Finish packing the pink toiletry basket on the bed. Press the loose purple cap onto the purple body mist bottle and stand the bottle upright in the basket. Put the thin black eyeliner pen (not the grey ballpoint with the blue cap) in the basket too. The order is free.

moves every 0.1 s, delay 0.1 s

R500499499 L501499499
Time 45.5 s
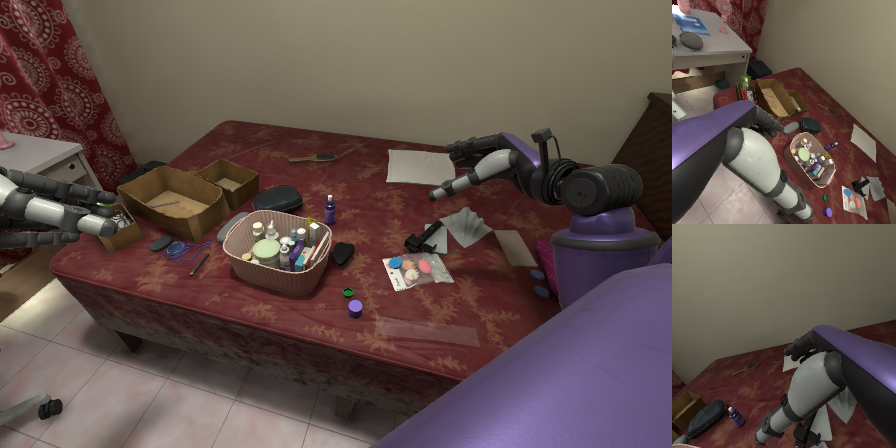C540 R576601426429555544544487589168t526482716i537682718m507683719r478684713l451681680e629661287 L404577350577554534557466425168t526518716i537318718m507317719r478316713l451319680e331609219

R501496499 L501496499
R501490499e497492506 L501489499e504494502
R501481499e497483505 L501481498e505486501
R501473498501500500500e497477506 L501473498501500501500e506479501
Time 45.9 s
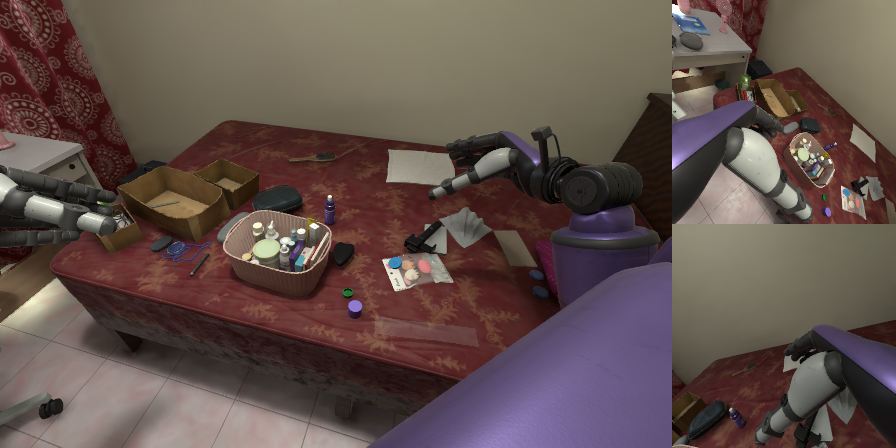C540 R576600427428554544544487589168t526482716i537682718m507683719r478684713l451681680e629662287 L404576351577554534557466425168t526518716i537318718m507317719r478316713l451319680e331610219

R502472498e499476510 L500471498e505476503
R501475500e498477510 L500474500e504477503
R501477500e497478508 L500477499e505479502
R501478499e497479506 L501478499e505481501
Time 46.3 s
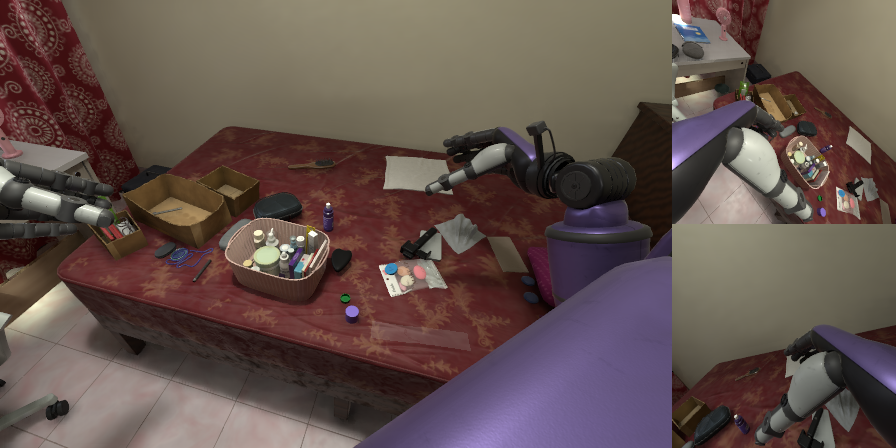C540 R574598429428554544544487589168t526482716i537682718m507683719r478684713l451681680e627662292 L403575353576555534557467425168t526518716i537318718m507317719r478316713l451319680e330610222

R501480499e496480505 L501479499e505482500
R501481499e495480504 L501480499e505483500
R500481499e495480504 L500481499e506483500
R500480499e495479505 L500481499e506483500
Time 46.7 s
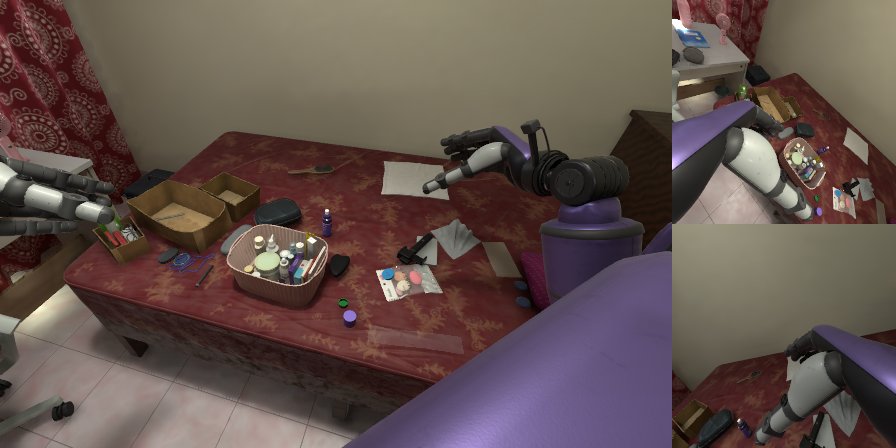C540 R573599432429554544544487589168t526482716i537682718m507683719r478684713l451681680e626662294 L402575356576555534557467425168t526518716i537318718m507317719r478316713l451319680e330610224

R501484498e494480502 L500484499e506484499
R501491498500500500500e494486500 L500491499e506491499
R501498499e494494502 L501498499
hold
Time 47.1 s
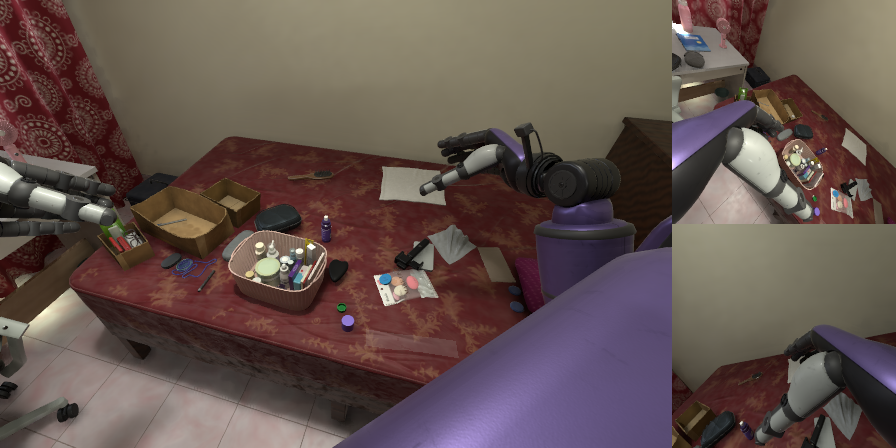C540 R572601433429555544544487589168t526482716i537682718m507683719r478684713l451681680e624662294 L400578357576555534557467425168t526518716i537318718m507317719r478316713l451319680e330610224

L501499499500500499500
hold
hold
Rm500498500
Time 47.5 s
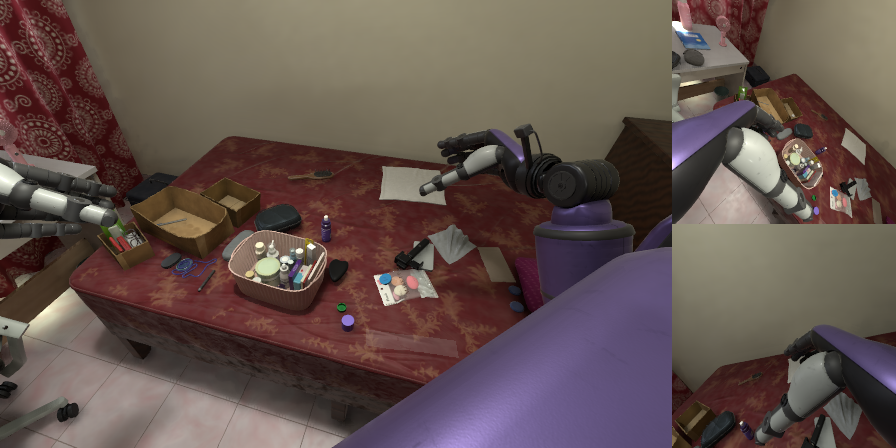C540 R572601433429555544544487589168t526482716i537682718m507683719r478684713l451681680e623662293 L401578357577554534557466425168t526518716i537318718m507317719r478316713l451319680e331611223

Ri497500500m500474499r500486502l500497501
Ri493500500m500430477r500435492l503465511
Ri491500499m502408438r503393446l509412496
Rm504430419r504413412l513395448
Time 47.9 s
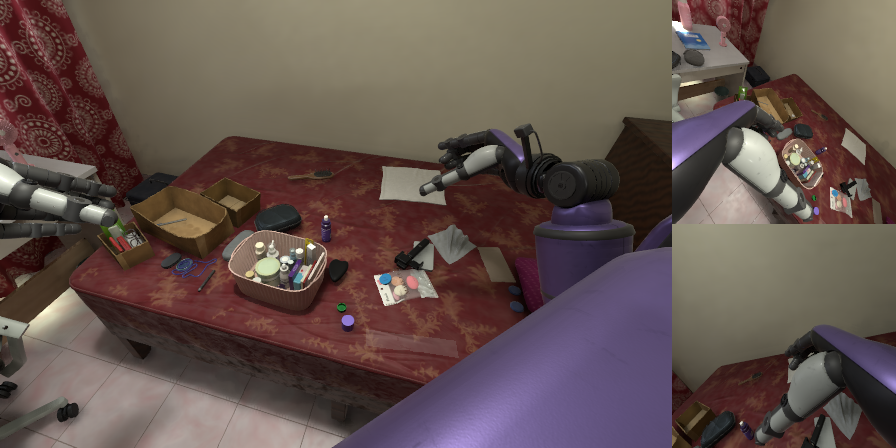C540 R572601433429555544544487589146t526481716i531681718m507626705r478634710l453655689e623662293 L401578357577554534557466425168t526518716i537318718m507317719r478316713l451319680e331611223

R501499499500500500500m503470441r503462420l508435419
Ri499500500l502482437
Rm500499493r501500489l500501477
Rr501500497
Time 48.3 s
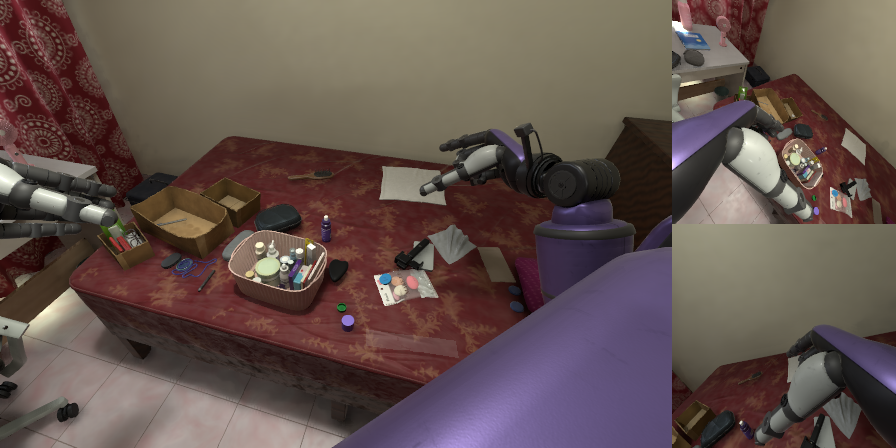C540 R572602433429555544544487589122t526481716i527682717m511577632r482570618l462567610e624662293 L401578357577554534557466425168t526518716i537318718m507317719r478316713l451319680e331611223

Rr500501498l501500497
Rr500501498l501500497 Li499500500m500506500r500501500
Rl501500497 Li496500500m500541494r500527502l501508504
Rl501501498 Li492500499m501588463r501575485l503547510
Li492500499m503587430r503605436l511600484
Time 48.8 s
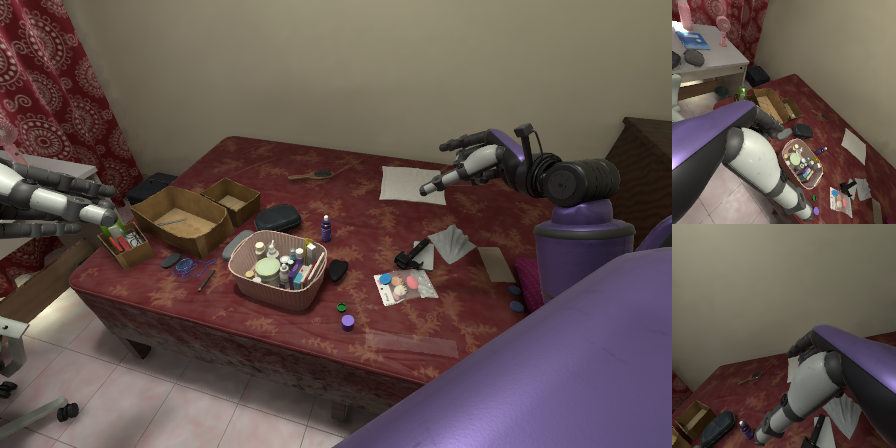C540 R572602433429555544544487589122t526481716i527682717m510576630r483570616l463567606e624662293 L401578357577554534557466425167t526518716i535318718m507332718r478324714l451321681e331611223

Li494500499m504552427r504577409l511599434
Rl500500499 Lm502518459r502529428l507553419
Lm501505487r501502469l501508447
Lm500502492r501499492l501498487
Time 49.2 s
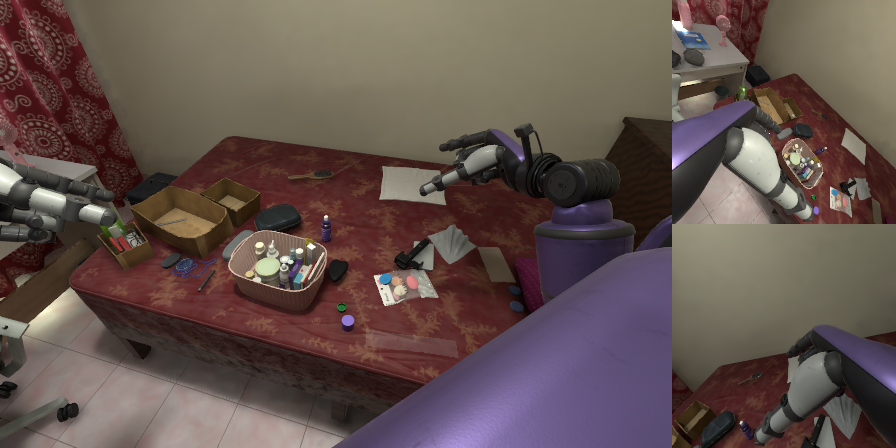C540 R572602433429555544544487589122t526481716i527682717m510576630r483571615l463568605e624662293 L400578357577554534557466425122t526519716i526318717m510422639r482431625l463435624e331611224

Lr501500497l501500497
Lm500500495l501500497
Ll500499496
hold
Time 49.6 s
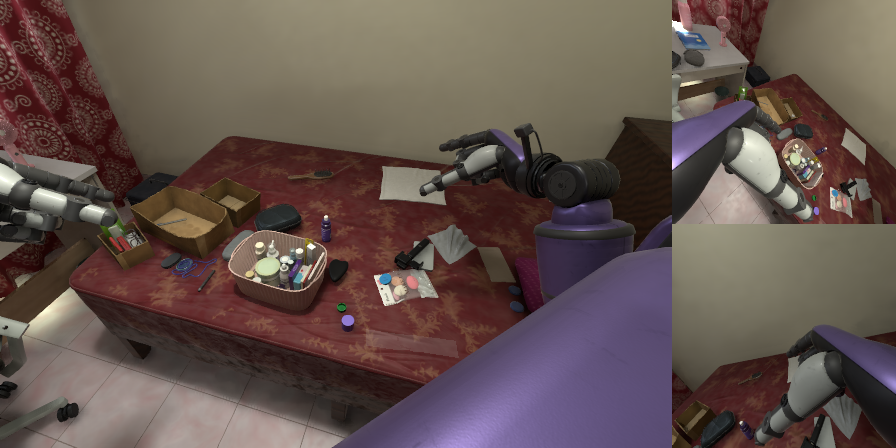C540 R572602433429555544544487589122t526481716i527682717m510576630r483571615l463568605e624662293 L401578357577554534557466425121t526519716i526318717m510424631r483430616l463433607e331611223

hold
hold
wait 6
L500507505500499501500t500498501i500508502
L499516512500497503500t500490501i500519502
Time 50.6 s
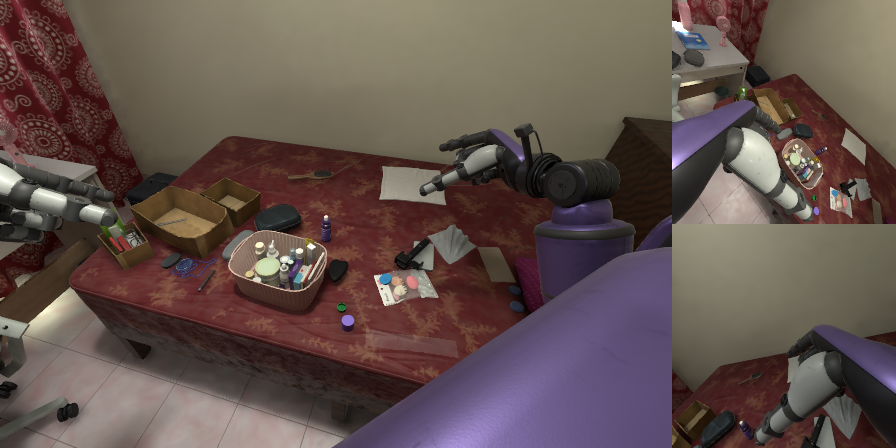C540 R572602433429555544544487589122t526481716i527682717m510576630r483571615l463568605e624662293 L401578357577554534557466425121t526519716i526318717m511424630r483430616l462432605e331611223

L498528520500495504500t500487502i500518502
L498535525501494505500t500487501i500513500
L498540528501493505500i500512500
L497542529501492506500i500512500
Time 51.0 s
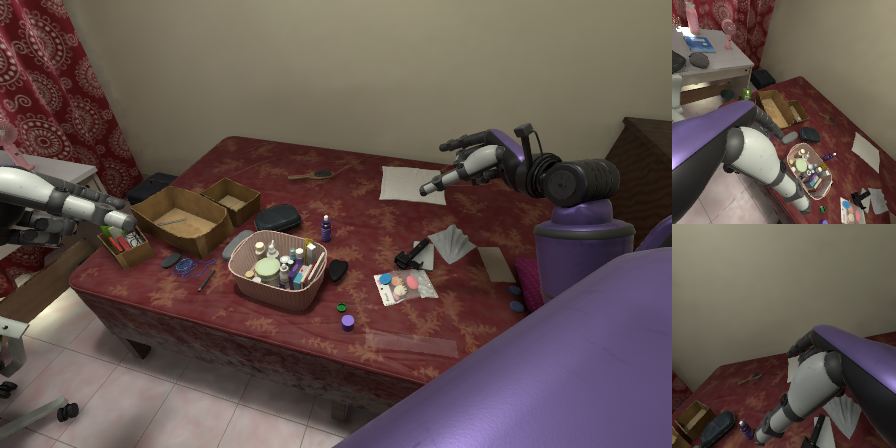C540 R572602433429555544544487589122t526481716i527682717m510576630r483571615l463568605e624662293 L399589366572559538563470428098t527505720i526339720m511424630r483430616l462432605e334614225

L497542529501492506500t500495498i500512500
L498542529502492506500t500489500i500512500
L498542529502491506500t500488500i500512500
L497542530502491506500t500488500i500512500e520515511
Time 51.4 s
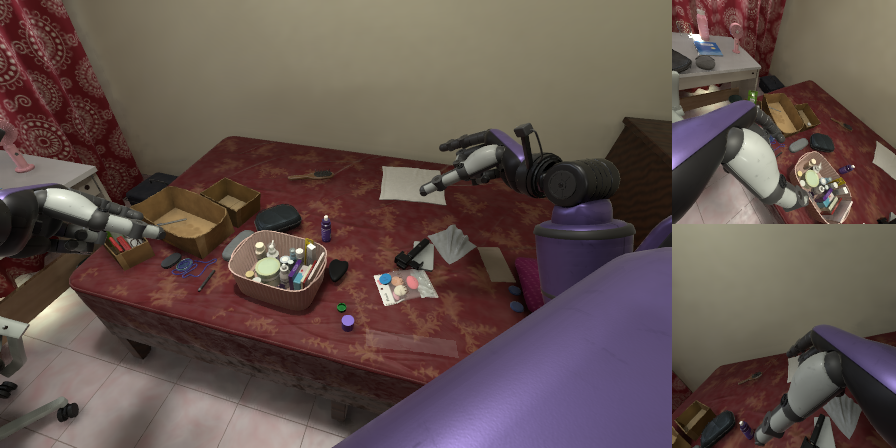C540 R572601433429555544544487589122t526481716i527682717m510576630r483571615l463568605e624662293 L397607379563564544571475434081t527497718i526355719m511424630r483430616l462432605e340620227

L497542530501491507500t500489500i500512496e520513513
L498542529501491507500t500489500i500512488e522514514
L498542529502491506500t500489500i502512482e525516514
L498542530502491506500t499489500i502511484e526515515
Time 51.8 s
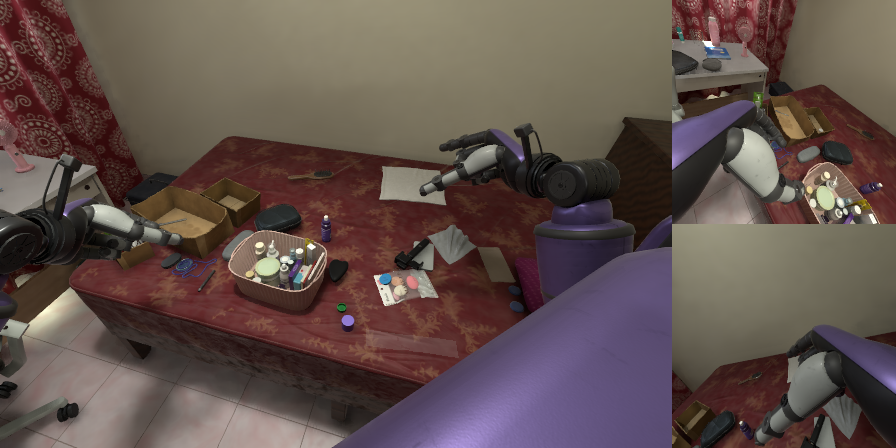C540 R572602433429555544544487589122t526481716i527682717m510576630r483571615l463568605e624662293 L394626393553569550579482441057t527482718i527373714m511424630r483430616l462432605e347625232

L497542530502491507500t500489500i502510491e527513517
L498542529502491507500t500489493i501510497e529513518
L498543528502492506500t501488488i501506499e530513518
L498544527502492506500t501489484i500505500e530512518
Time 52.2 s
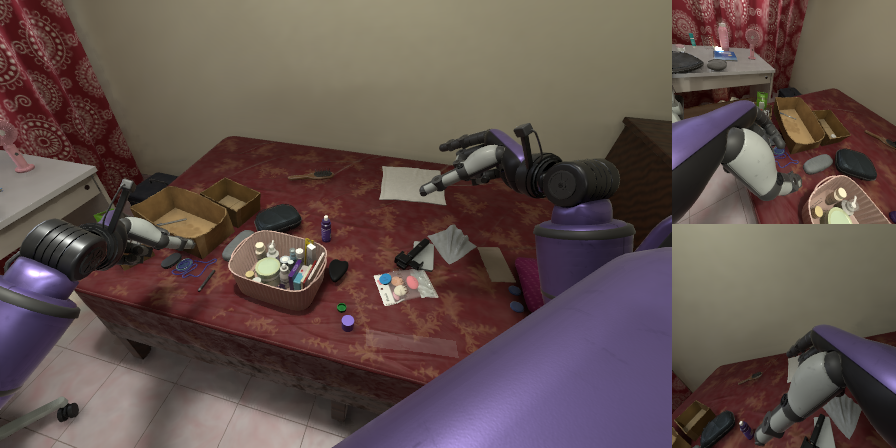C540 R572602433429555544544487589122t526481716i527682717m510576630r483571615l463568605e623662293 L392645407542572555585490449035t527467716i529386698m511424630r483430616l462432605e356630237

L498546524502491506500t502488485e532512517
L500545520501491507500t502491490i500502500e533510518
L501538515496492508500t501493495e531501526
L502530512490493508500t500495499e529490536
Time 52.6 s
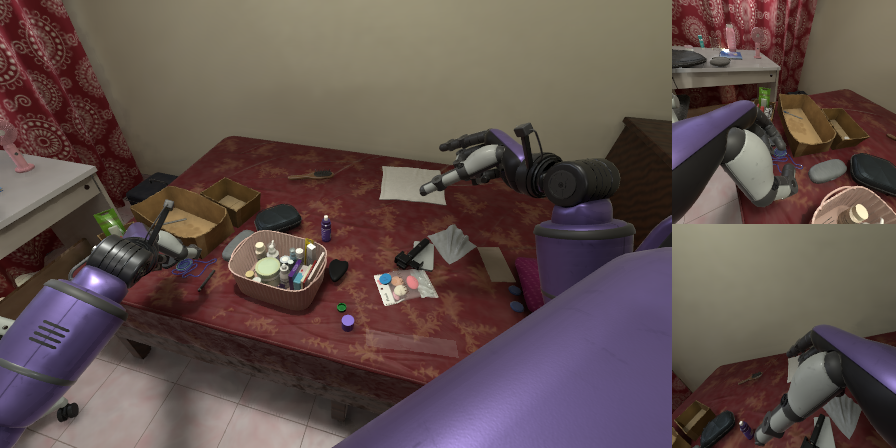C540 R572601433429555544544487589122t526481716i527682717m510576630r483571615l463568605e624662293 L390665418531575558590497457018t529451697i530390698m511424630r483430616l462432605e367634243

L502523510486494508500t500495500e529480544
L503521507483495507500t500505502i501504499m500500499r500499499l501499499
L503521505482495507500t500498500i500501500m500500501r500499500
L503523503482495507500m500500501
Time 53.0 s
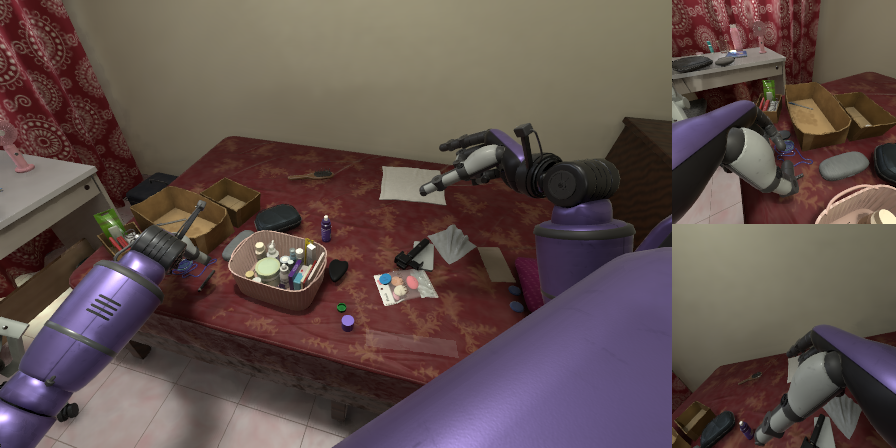C540 R572601433429555544544487589122t526481716i527682717m510576630r483571615l463568605e623662293 L390678422519587545593498464014t529447696i530391698m511424629r483430616l463432605e377628257

L504526503483496508500e535462548
L504526502484496508500e534454549
L501522501486496507500e537455545
L501520500489497505500e542460539
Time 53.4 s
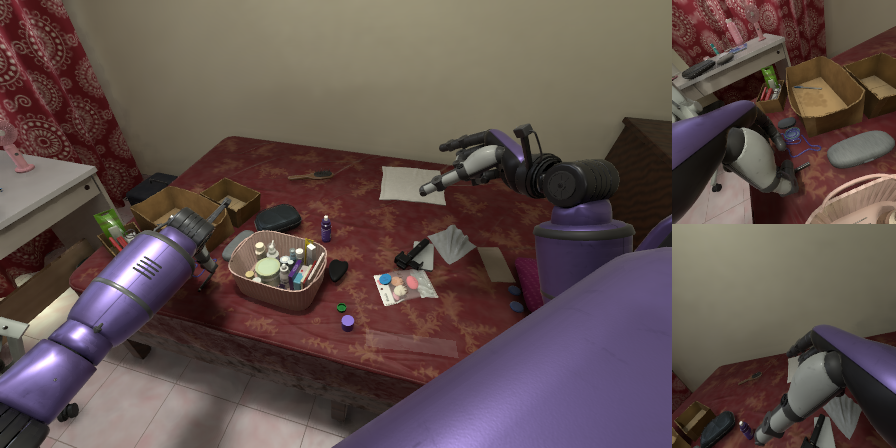C540 R572602433429555544544487589122t526481716i527682717m510576630r483571615l463568605e623662293 L390691423508597522595499470011t529445696i530391698m511424630r483429616l463431604e389614275

L500518499492498504500e542467531
R500498499 L499515498e532479520
L499511497e521489511
L499504497501500500500
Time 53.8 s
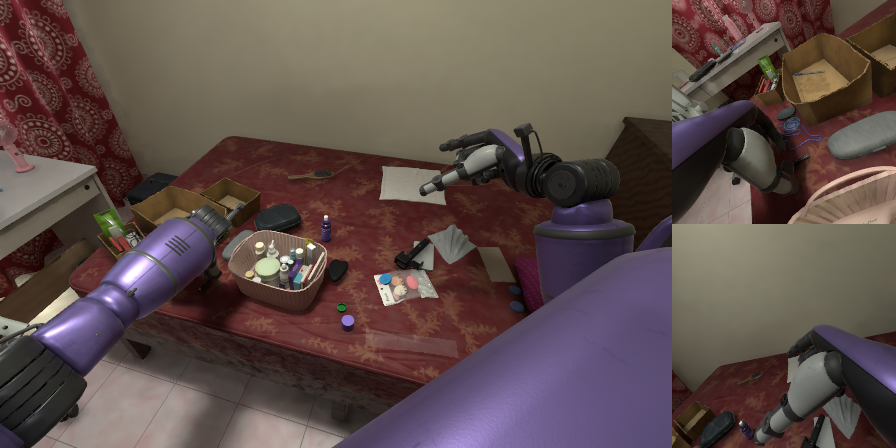C540 R572602433429555544544487589122t526481716i527682717m510576630r483571615l463568605e623662293 L390701422503600509596500473011t529445696i530391698m511424630r483429616l463431604e400602286

hold
hold
L501499498
L501499498
